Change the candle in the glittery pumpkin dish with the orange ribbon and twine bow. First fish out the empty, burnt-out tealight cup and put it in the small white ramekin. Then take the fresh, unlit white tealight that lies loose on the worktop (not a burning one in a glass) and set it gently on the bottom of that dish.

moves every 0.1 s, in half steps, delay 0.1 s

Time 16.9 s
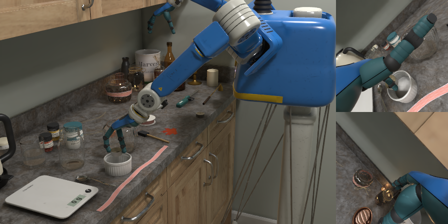C520 R490580760500600500405500531096t515488623i521606624m504606625e581564790 L461641562499600501592502460047t623486525i517449626m504400627e542538532

hold
L508514503
L513532504
L511540506
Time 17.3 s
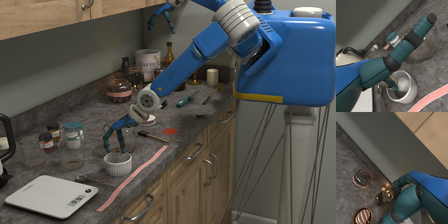C520 R490580760500600500405500531096t515488623i521606624m504606625e581564790 L461642562499600501592502460047t623486525i517449626m504400627e541539532

L506538503
L504534501
L503528500
L501520501
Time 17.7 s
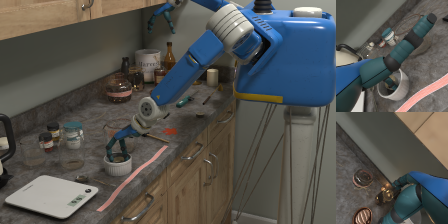C520 R490580760500600500405500531096t515488623i521606624m504606625e581564790 L463651563499600501592501460047t623486525i517449626m504400627e538543532

L503516503
L503508500
hold
hold
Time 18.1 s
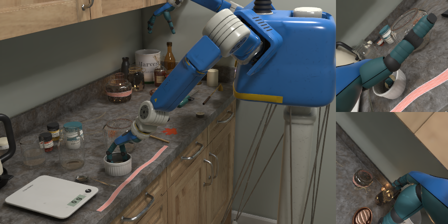C520 R490580760500600500405500531096t515488623i521606624m504606625e581564790 L463655563499600501592501460047t623486525i517449626m504400627e536545532

hold
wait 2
L503498500500500500500m500498500
Lm500496500
Lm500494499
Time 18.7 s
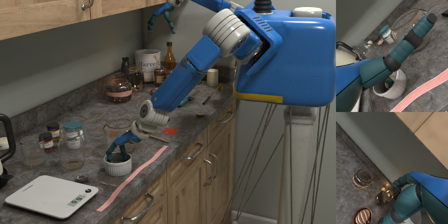C520 R490580760500600500405500531096t515488623i521606624m504606625e581564790 L463655563499600501592501460047t623486525i517449626m504399627e536545532

Li500499500m500494499
Lm500497500
hold
Lm500501500
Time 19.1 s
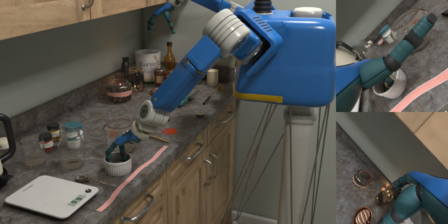C520 R490580760500600500405500531096t515488623i521606624m504606625e581564790 L463655562499600501592501460051t623486525i516447626m504393626e536545532

hold
hold
L503486500
L503476500m500500499
L503470500
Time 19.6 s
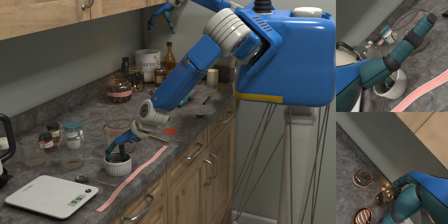C520 R490580760500600500405500531096t515488623i521606624m504606625e581564790 L463653562499600501592501460051t623486525i516447626m504394626e536545532

L501468501500502497500
Re500500500 L501454501e517478503
L500434500
L504406504
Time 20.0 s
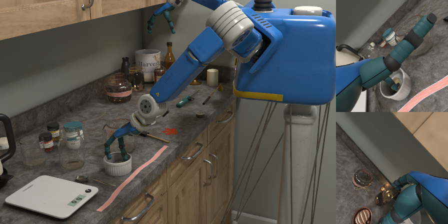C520 R490580760500600500405500531096t515488623i521606624m504606625e581563790 L463648562500600500592500460051t623486525i516447626m504394625e538540532

L503382509
L510400524501502501500
L515416547501506501500
L518448552500516500500
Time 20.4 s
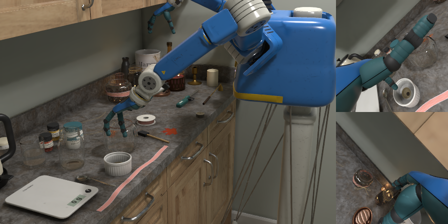C520 R490580760500600500405500531096t515488623i521606624m504606625e581564790 L463627565499600501591501459051t623486525i516447626m504394625e549532533

L514476545500528500500
L517492551501534499500
L521496567501536499500
L528498579501538499500
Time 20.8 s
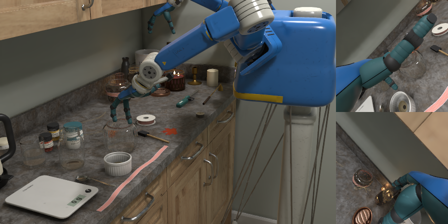C520 R490580760500600500405500531096t515488623i521606624m504606625e581564790 L467622576500600501581501442051t623486525i516447626m504394625e551532533

L528498585501538501500
L528498585501536501500
L529498587503536500500
L529498584501538499500
